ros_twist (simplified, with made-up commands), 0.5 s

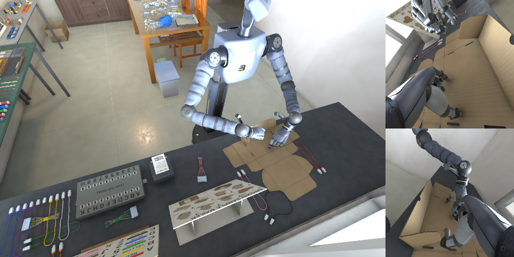R 461 -82 101, -7 29 -96, 25 93 26, 30, tips 16 16 107, 16 78 108, 6 44 75, -10 40 66, -22 39 60. L 525 47 16, 2 -1 -100, -34 94 -1, 54, tips 16 3 124, 15 -89 125, 6 -44 73, -10 -40 65, -22 -39 59. Base. Camera 848 -732 1012, -54 28 -80, 44 90 2

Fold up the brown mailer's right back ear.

right_twist: {linear: {x: 0.170, y: -0.143, z: -0.029}, angular: {x: -0.02, y: -0.02, z: -0.14}}
right_gripper: {position: 0.030}
right_thumb: {thumb_x: 0.000, thumb_y: 0.000, thumb_z: 0.000}
right_index: {index_x: 0.000, index_y: 0.000, index_z: 0.000}
right_middle: {middle_x: 0.000, middle_y: 0.000, middle_z: 0.000}
right_ring: {ring_x: 0.000, ring_y: 0.000, ring_z: 0.000}
right_little: {little_x: 0.000, little_y: 0.000, little_z: 0.000}
left_twist: {linear: {x: 0.000, y: 0.000, z: 0.000}, angular: {x: 0.00, y: 0.00, z: 0.00}}
left_gripper: {position: 0.039}
left_thumb: {thumb_x: 0.000, thumb_y: 0.000, thumb_z: 0.000}
left_index: {index_x: 0.000, index_y: 0.000, index_z: 0.000}
left_middle: {middle_x: 0.000, middle_y: 0.000, middle_z: 0.000}
left_ring: {ring_x: 0.000, ring_y: 0.000, ring_z: 0.000}
left_little: {little_x: 0.000, little_y: 0.000, little_z: 0.000}
cmd_vel: {linear: {x: 0.000, y: 0.000}, angular: {z: 0.000}}
